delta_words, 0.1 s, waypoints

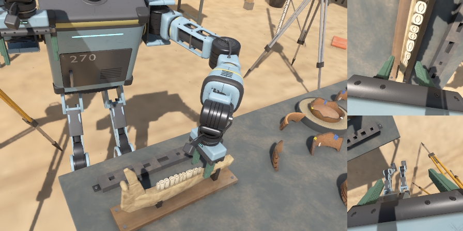R -341 409 708, 0 100 0, -93 0 -38, 110. L 156 665 588, -1 100 1, -51 -1 86, 52. Camera 1571, 7 62 78, 99 -11 0

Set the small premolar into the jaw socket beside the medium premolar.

R right 0 tipaway 0 L up 28 away 1 tipaway 0
